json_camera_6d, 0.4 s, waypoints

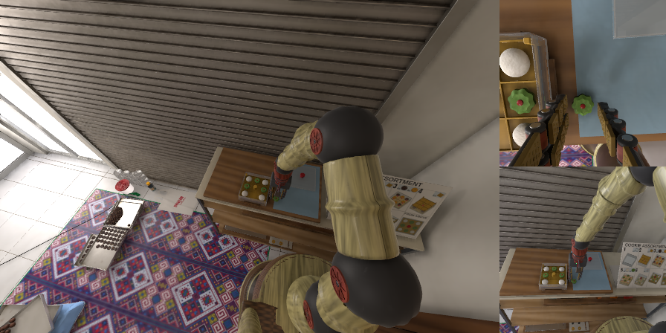R 144 151 956, 1 57 82, 97 20 -15, 39. Base. Camera 945, -1 -56 -83
{"arm": {"position": [0.144, 0.151, 0.956], "rotation": [0.248, -0.795, 0.553, 0.969, 0.197, -0.151], "gripper": 0.039}, "base": [0.000, 0.000, 0.000]}

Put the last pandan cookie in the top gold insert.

{"arm": {"position": [0.145, 0.165, 0.974], "rotation": [0.248, -0.798, 0.549, 0.969, 0.198, -0.150], "gripper": 0.039}, "base": [0.000, 0.000, 0.000]}
